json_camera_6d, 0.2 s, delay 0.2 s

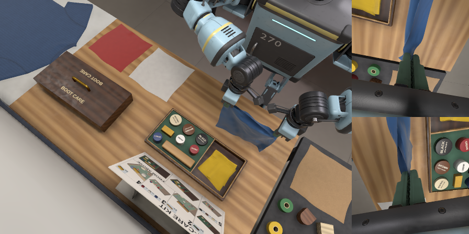R 200 -53 850, -6 41 91, -52 76 -38, 2. L 371 59 804, -6 41 91, 59 -72 37, 2. Base. Camera 969, 6 -42 -91
{"right": {"position": [0.200, -0.053, 0.850], "rotation": [0.850, 0.499, -0.169, -0.523, 0.762, -0.382], "gripper": 0.002}, "left": {"position": [0.371, 0.059, 0.804], "rotation": [-0.804, -0.559, 0.200, 0.591, -0.719, 0.366], "gripper": 0.002}, "base": [0.000, 0.000, 0.000]}

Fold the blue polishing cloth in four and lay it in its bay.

{"right": {"position": [0.182, -0.027, 0.846], "rotation": [0.811, 0.552, -0.191, -0.580, 0.724, -0.374], "gripper": 0.005}, "left": {"position": [0.353, 0.089, 0.799], "rotation": [-0.807, -0.554, 0.204, 0.588, -0.723, 0.364], "gripper": 0.005}, "base": [0.000, 0.000, 0.000]}
